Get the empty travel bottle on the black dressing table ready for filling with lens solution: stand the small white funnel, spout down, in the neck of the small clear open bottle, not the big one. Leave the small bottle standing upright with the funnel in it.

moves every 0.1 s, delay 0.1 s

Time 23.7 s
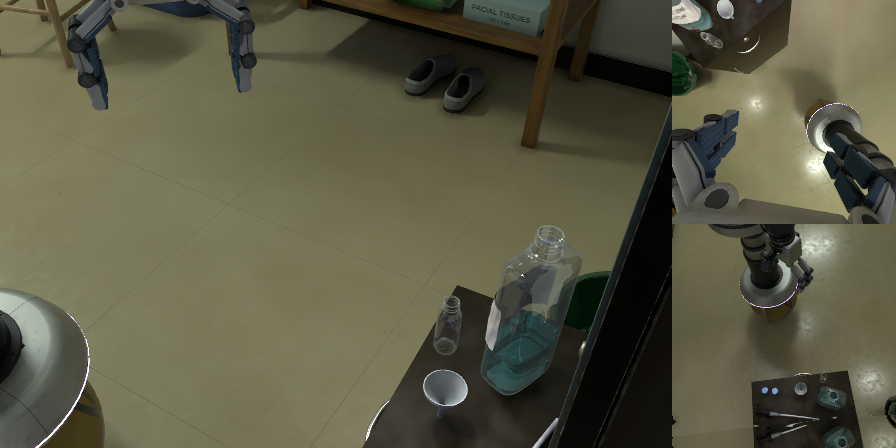C542 R463585400500600500403500476120e435444403

hold
R500502500
R500506500e500506500
R500512500e500512500
R500517500e499517500
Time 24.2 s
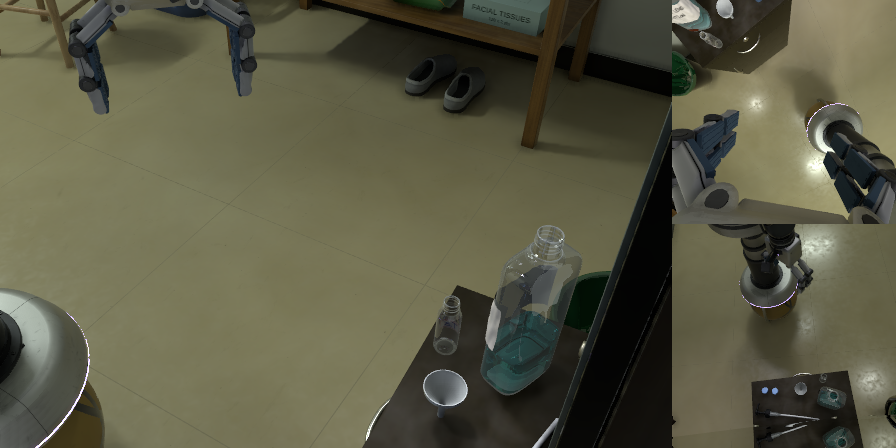C542 R463589400500600500403500476120e435446403

R500522500e500522500
R500527500e502526500
R500526500e502526500
R500524500e501524500
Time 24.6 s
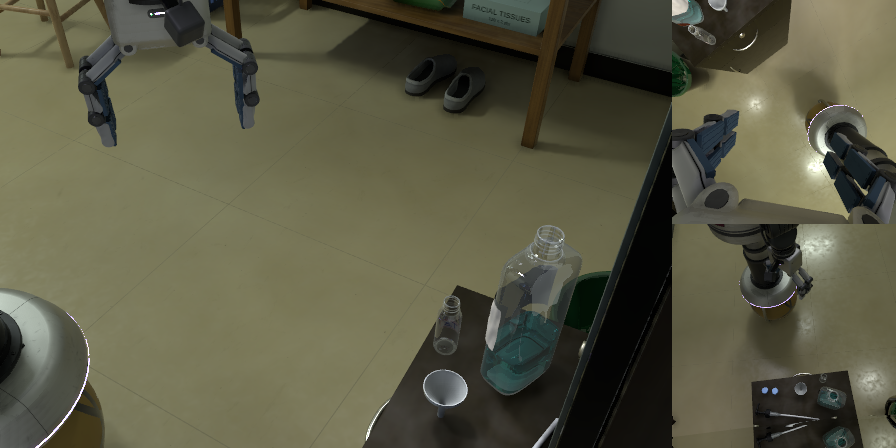C542 R463598400500600500403500476120e436456403

R500522500e500522500
R500522500e500522500
R500522500e500522500
R500522500e500522500
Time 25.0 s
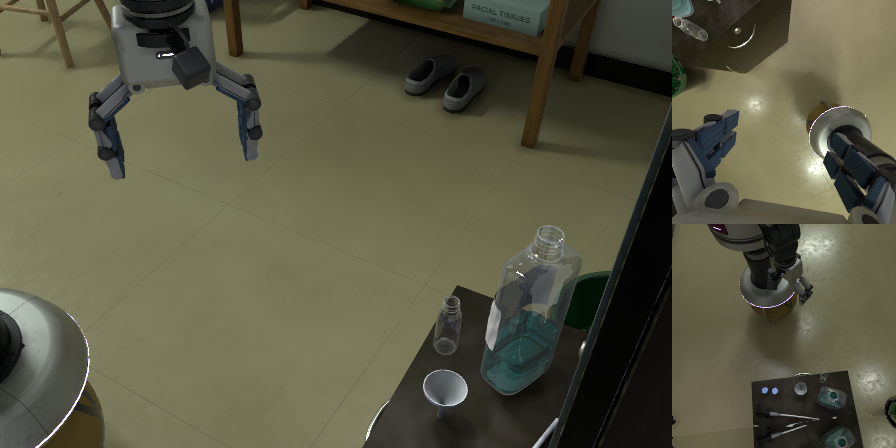C542 R463608400500600500403500476120e436466403

R500522500e500522500
R500521500e500521500
R500520500e499520500
R500522500e500522500
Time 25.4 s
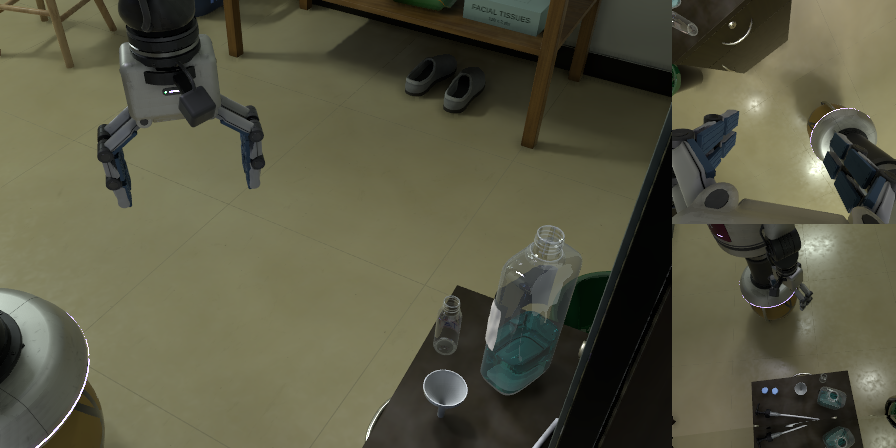C542 R463618400500600500403500476120e436475403

R500521500e500521500
R500522500e500521500
R500521500e500521500
R499521500e500521500
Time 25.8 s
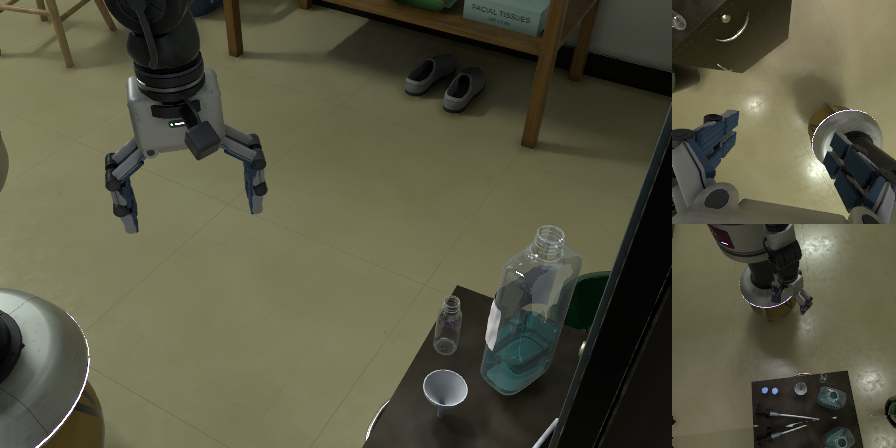C542 R463626400500600500403500476120e436484403

R500519500e499519500
R500517500e498518500
R500513500e497514501
R500507500
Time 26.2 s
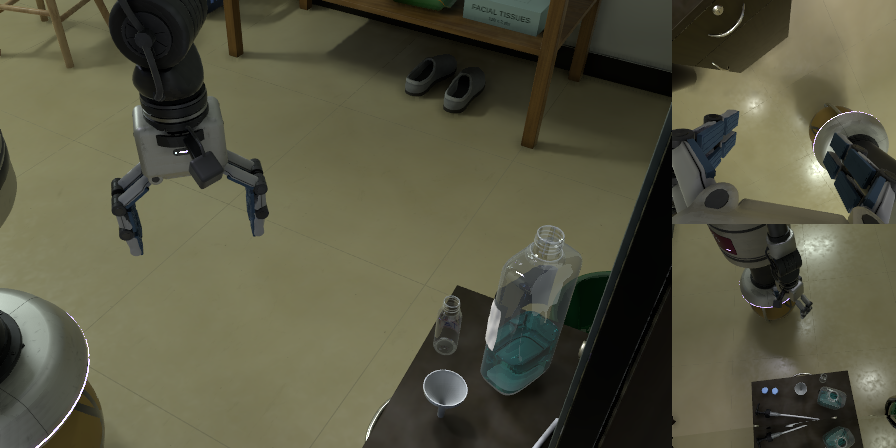C542 R463633400500600500403500476120e435491403

hold
hold
hold
hold
hold
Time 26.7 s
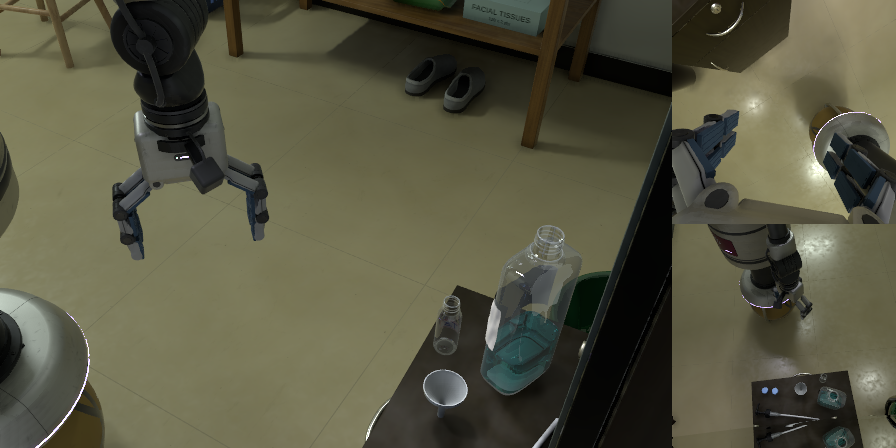C542 R463633400500600500403500476120e435491403

R510500495498498499460
R521499489496496498460
R533497482495494498460
R539495477494494498460
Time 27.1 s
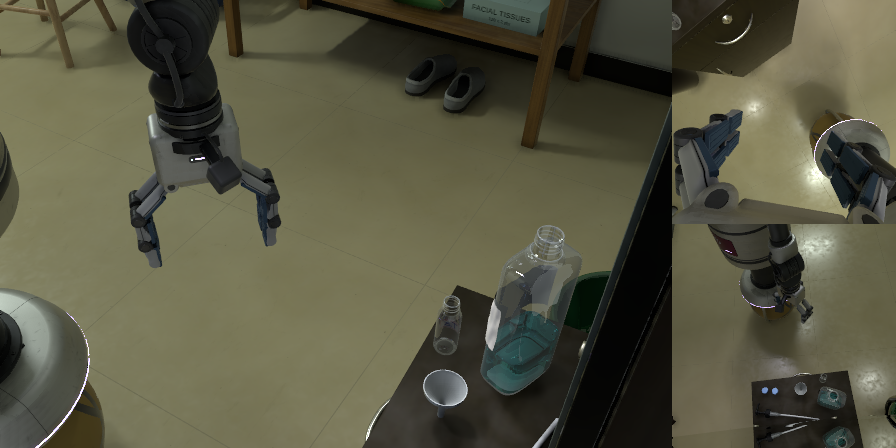C542 R470633396502600496404501472106e436493402

R545494474494494497460
R545495475494495497500
R545496475494495497500
R546496475494494497500
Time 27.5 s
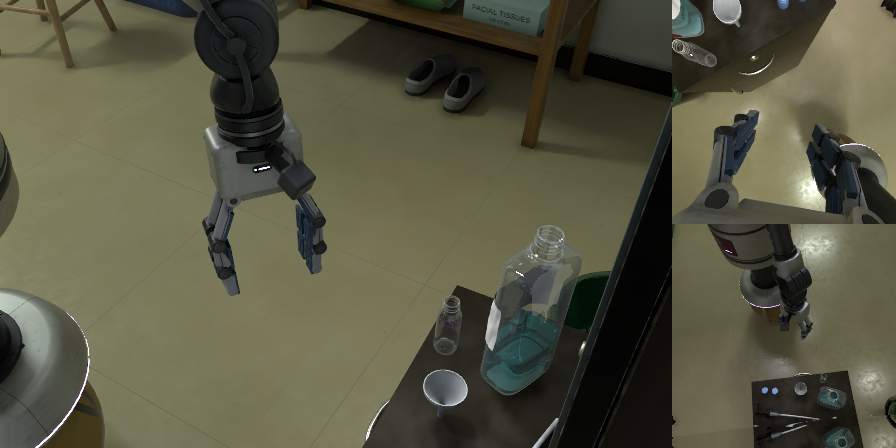C542 R489630385506599488407501464069e439499400

R545498475495494497500
R545499474495494497500
R544501474494494497500
R545502474494494497500
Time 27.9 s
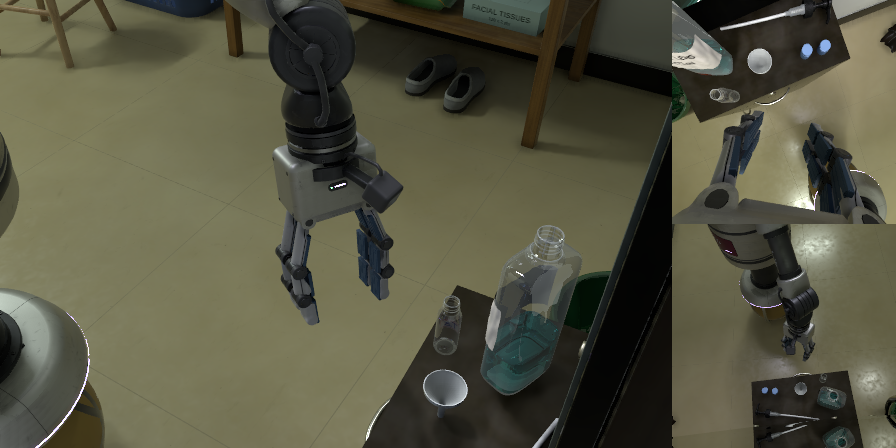C542 R507630374510598482410501456066e443509397

R545506475494494497500
R543510475494495497500
R535515479494495497500
R525518484495494497500
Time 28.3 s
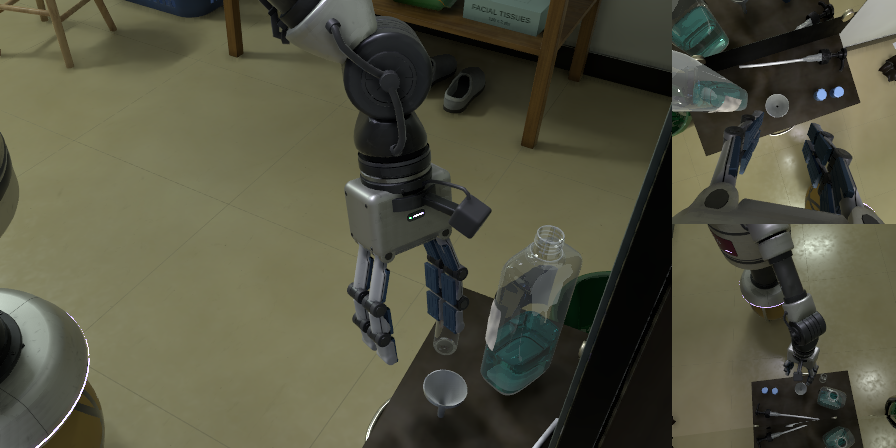C542 R525634363515595474414500448066e446527394

R514516491496495497500
R507512496497497497500
R503506499498498498500
hold
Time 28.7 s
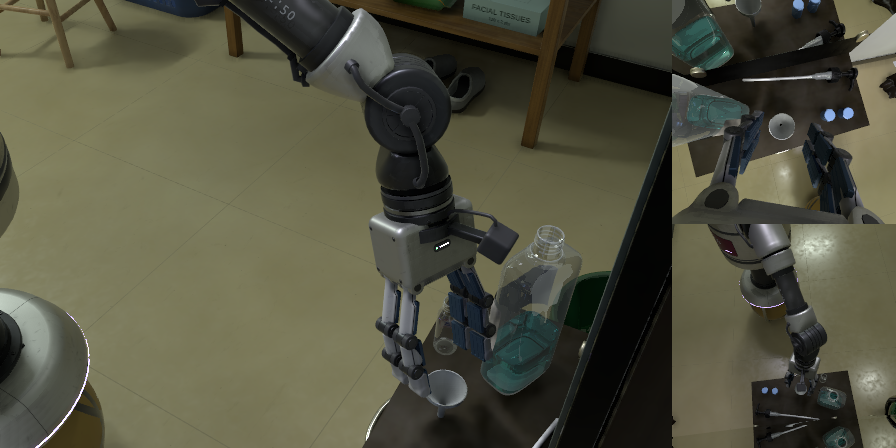C542 R528638362519594472417500445066e447535394

hold
hold
R501506499
R503513498
R503520497
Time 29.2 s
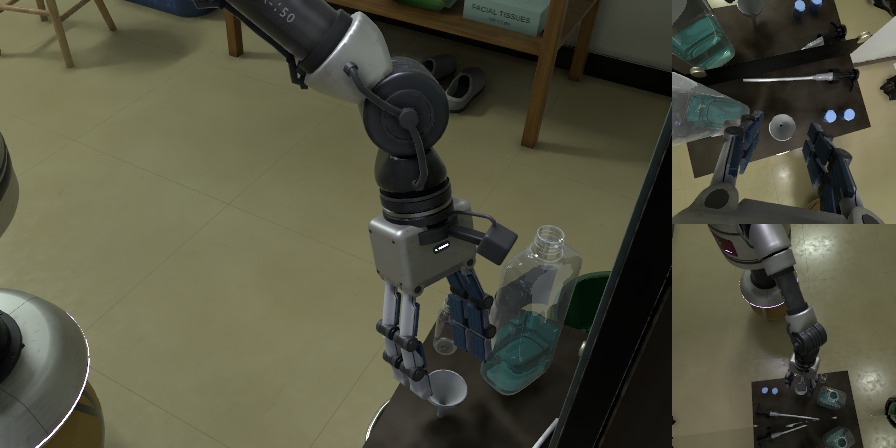C542 R528641361519594472417500445066e447538394

R504521497
R503519497
R502516497
R501511498
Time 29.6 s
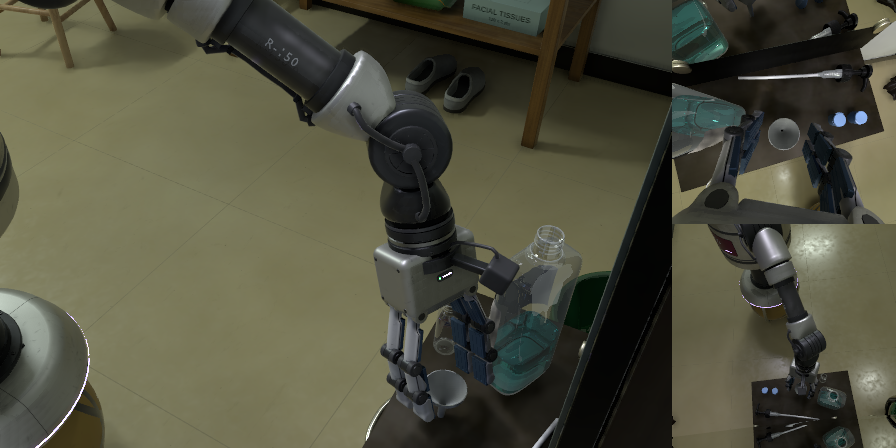C542 R529648360519594472417500445066e446549393

R500507499500500500473
R501503500
hold
R501500500
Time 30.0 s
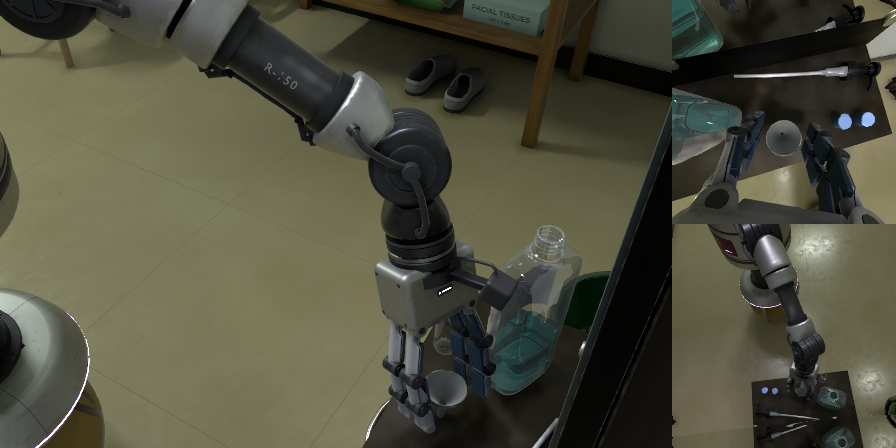C542 R529650360519594472417500445056e446553393

hold
hold
hold
R499493501
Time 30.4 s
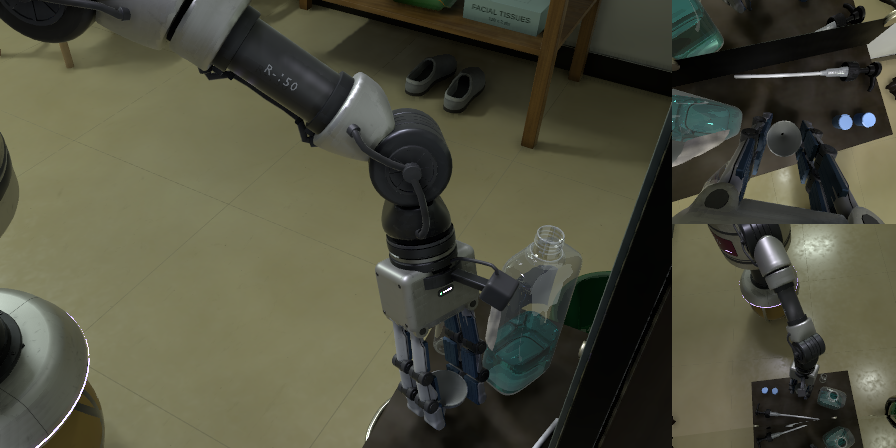C542 R530650360519594472417500445042e446553393

R497485504500500500497
R494473509
R489467515
R490462522
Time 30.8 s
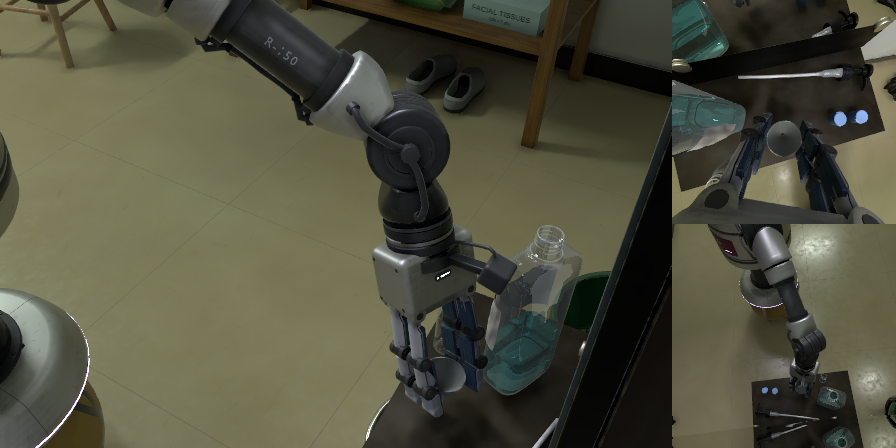C542 R528643362519594472417500445042e447536395

R492464528
R499470533
R507476535
R514486531
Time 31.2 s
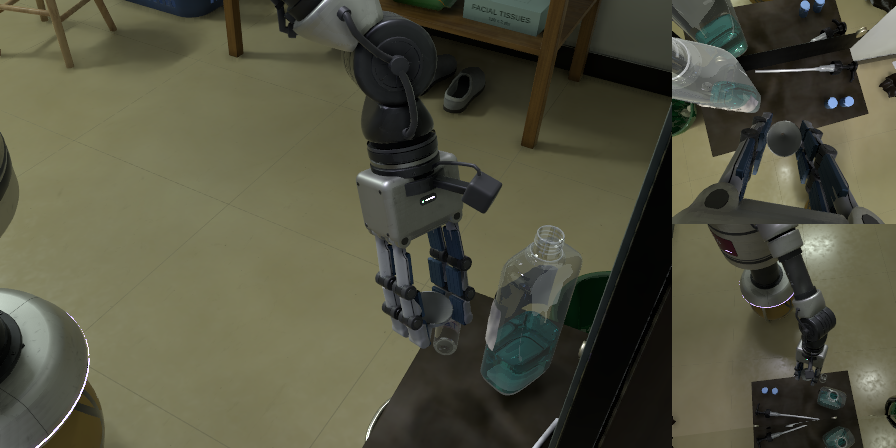C542 R526629374520594472417501444042e447521402

R518494523
R515500514
R510502508
R505501503
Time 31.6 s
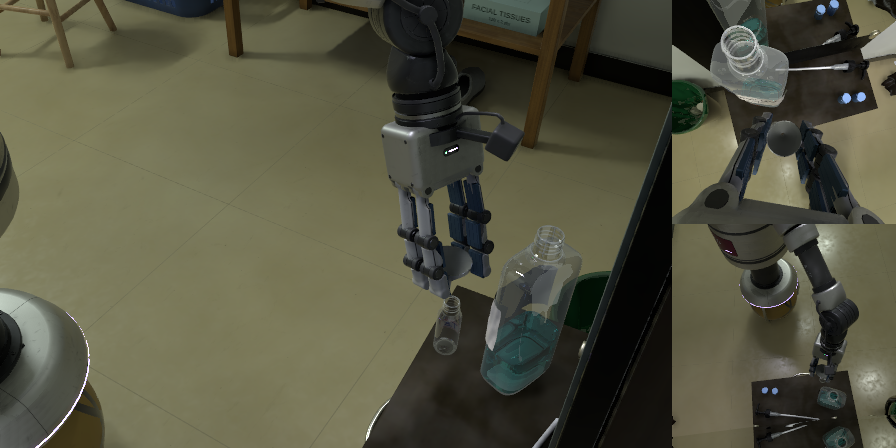C542 R532626383519594472417500445042e448527406

hold
hold
hold
R503506500
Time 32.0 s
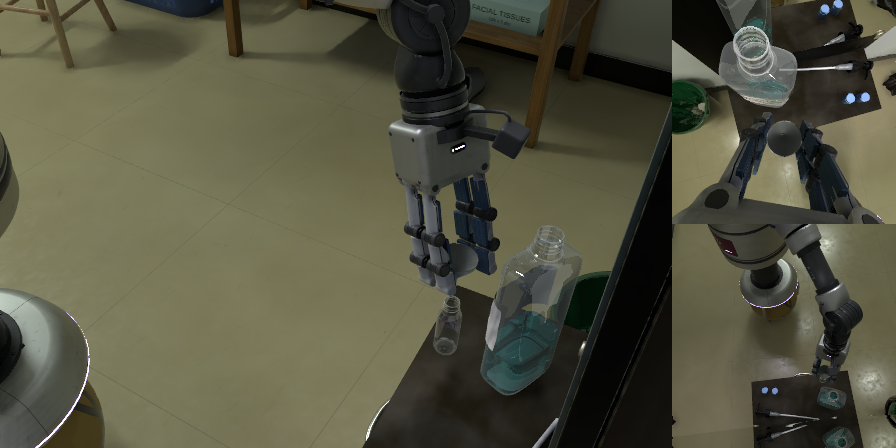C542 R533627383519594472417500445042e448528406

R504513500
R503519501
R501519501
R500518500
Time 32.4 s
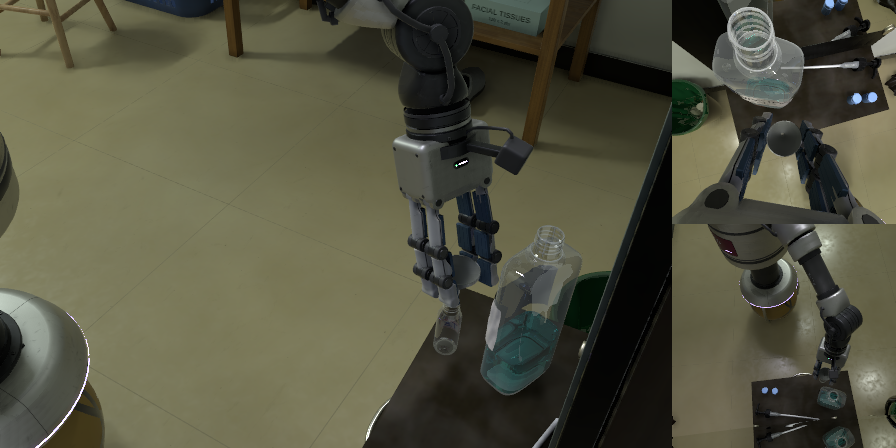C542 R534633383519594472417500445042e449536406

R500515500
R500510500
R500506500
R500504500
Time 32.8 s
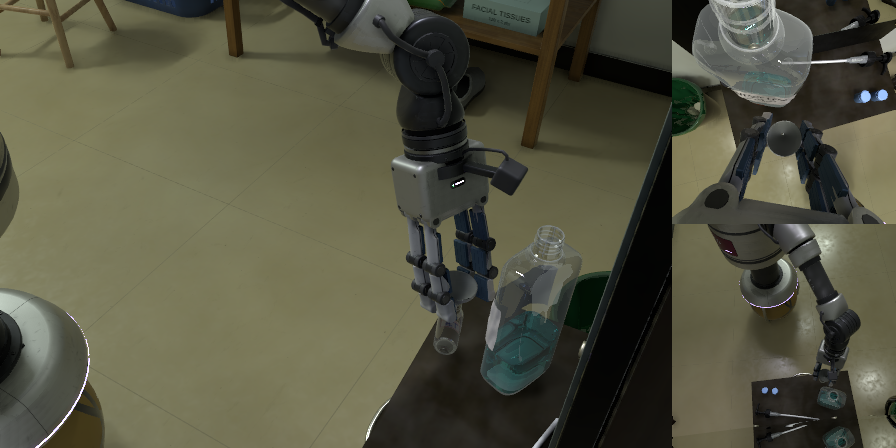C542 R534637383519594472417500445042e449540406

hold
hold
R499504500500500500524
hold
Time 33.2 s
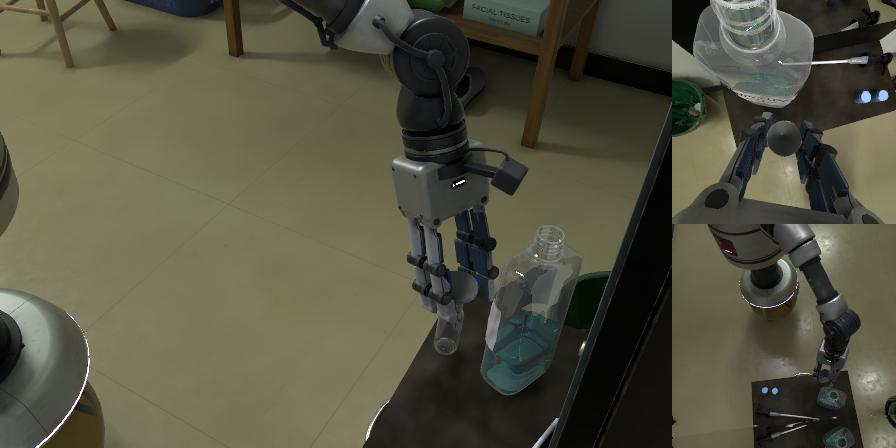C542 R534637383519594471417500445042e449540406

R499503500
hold
hold
hold
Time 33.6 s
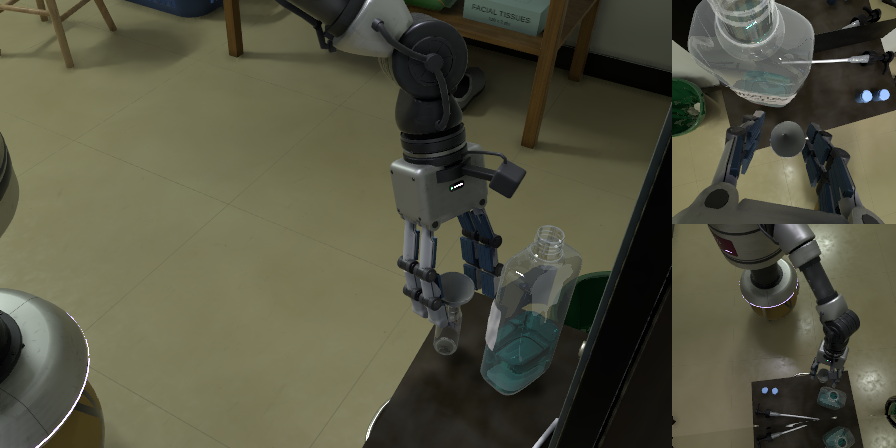C542 R534638383519594471417500445066e449540406

R500499500
R499490501
R497479503
R494465506
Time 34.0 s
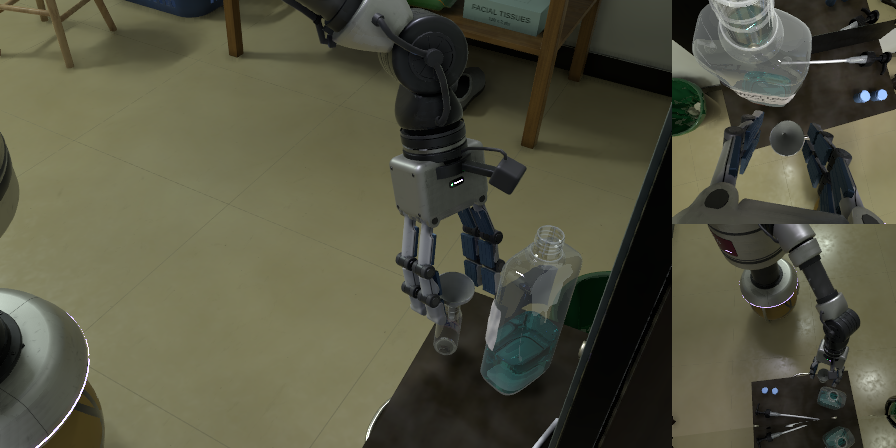C542 R534634384519594472417500445066e449535406

R490457508
R487456508
R484460508
R482469507
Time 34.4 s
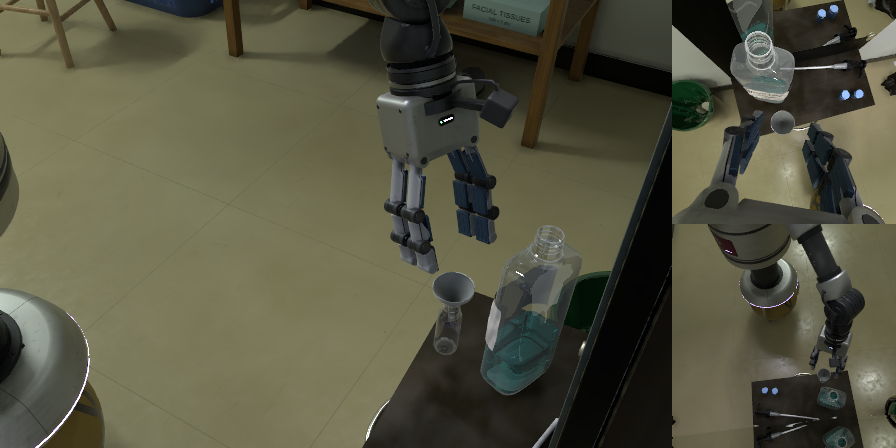C542 R528615387520594472417501444066e446514408

R483477505
R489489503
hold
hold
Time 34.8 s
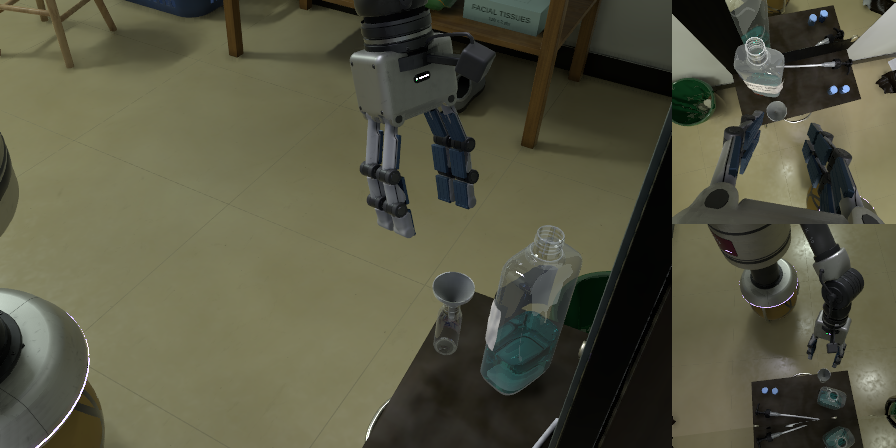C542 R524611389520594472417501445066e443505409

hold
hold
hold
hold
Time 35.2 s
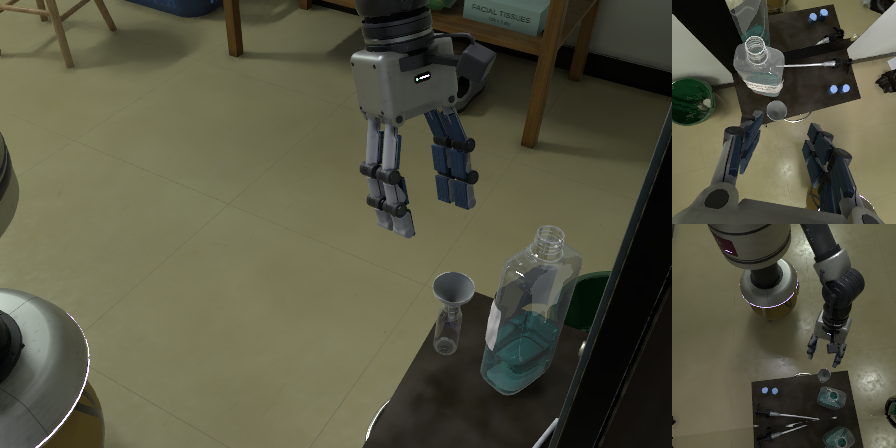C542 R524611389519594472417500445066e443506409

hold
hold
hold
hold
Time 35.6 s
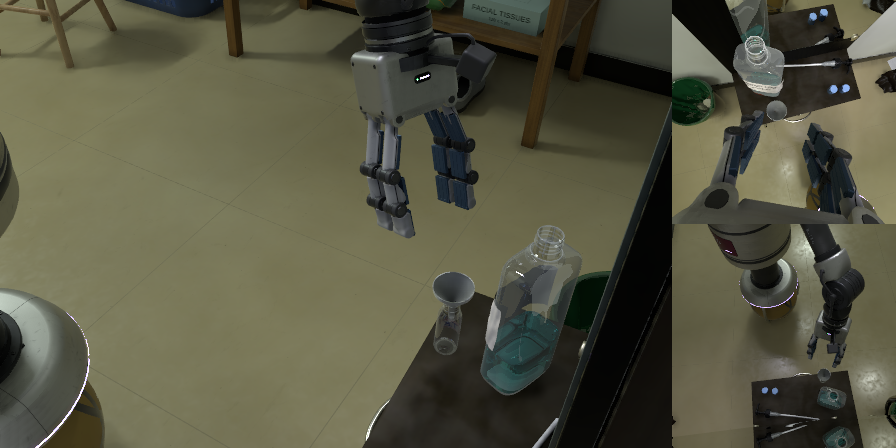C542 R524611389519594472417500445066e443506409

done
